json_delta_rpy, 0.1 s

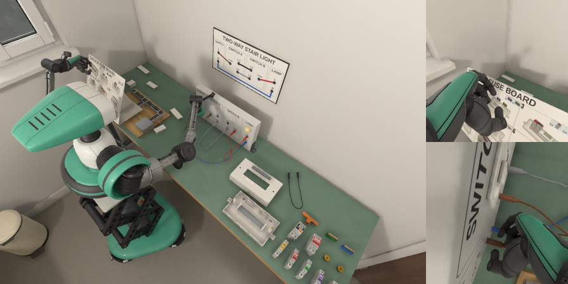R 664 54 109, 45 76 -47, -7 -50 -87, 15, tips 17 26 107, 17 68 107, 7 44 67, -10 42 59, -22 41 54. L 292 525 345, 57 -25 -78, -56 -81 -16, 13, tips 17 -27 106, 17 -67 107, 7 -43 74, -10 -40 66, -22 -39 60. Base. Camera -54 -719 1146, 45 39 -80, 68 -73 2

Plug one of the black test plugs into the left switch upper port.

{"right": {"position": {"x": -1.2, "y": -1.5, "z": 0.3}, "middle": {"middle_x": 0.0, "middle_y": -0.1, "middle_z": 2.4}, "little": {"little_x": 0.0, "little_y": 1.0, "little_z": 1.5}}}
